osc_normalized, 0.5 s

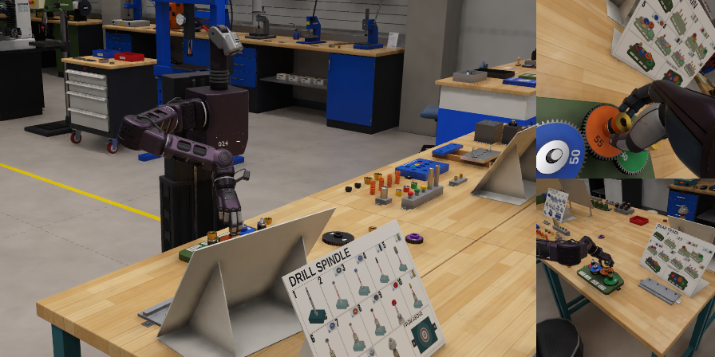R 485 -220 948, 0 0 -100, 95 -31 0, 33, tips 12 17 105, 20 62 105, 5 61 105, -9 36 47, -18 35 43. Base. Camera 2077 -1235 1671, -78 56 -29, 58 82 2

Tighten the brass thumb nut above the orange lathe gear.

[0.074, -0.125, -0.009, 0.000, 0.000, 0.000, 0.15, -0.004, 0.010, 0.000, 0.000, -0.013, 0.000, 0.000, 0.000, 0.000, 0.001, -0.022, 0.036, 0.005, -0.006, 0.015, 0.000, 0.000, 0.000]
